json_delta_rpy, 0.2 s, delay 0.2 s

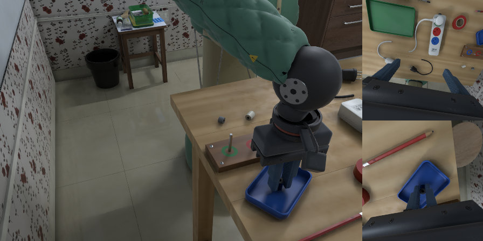R 864 -292 23, 0 -1 -100, 0 -100 1, 15. L 704 45 253, 0 0 -100, 0 -100 0, 110. Camera 1182 -533 445, -78 16 -61, 22 97 -3

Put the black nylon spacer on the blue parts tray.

{"right": {"position": {"x": -0.4, "y": -0.2, "z": 0.7}, "rotation": {"roll": 0.1, "pitch": 0.1, "yaw": 0.3}, "grip": 0.27}, "left": {"position": {"x": 0.0, "y": -0.1, "z": 0.0}}}
